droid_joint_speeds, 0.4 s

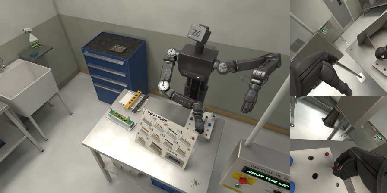R joints 67 -6 -91 79 37 -65 57, 462 213 977, -1 0 -100, 79 61 -1, 8, tips 13 29 104, 20 50 105, 5 48 105, -8 34 52, -18 33 46. L joints 37 117 -17 118 108 -64 20, 392 414 1302, 0 0 -100, -100 0 0, 81, tips 13 10 103, 18 -89 104, 3 -90 105, -11 -90 102, -24 -88 86. Torso joints 838. Base. Camera 1322 306 2197, -58 -38 -72, -50 87 -5

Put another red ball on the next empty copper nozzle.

[0.04, 0.70, 0.02, 0.83, 0.00, -0.12, 0.08, 1.00, 0.000, 0.000, 0.000, 0.000, 0.000, 0.000, 0.000, 0.000, 0.000, 0.000, 0.002, -0.004, 0.000, 0.000, 0.000, 0.00, 0.00, 0.00, 0.00, 0.00, 0.00, 0.00, 0.00, 0.000, 0.000, 0.000, 0.000, 0.000, 0.000, 0.000, 0.000, 0.000, 0.000, 0.000, 0.000, 0.000, 0.000, 0.000, 0.000, 0.000, 0.000, 0.000]
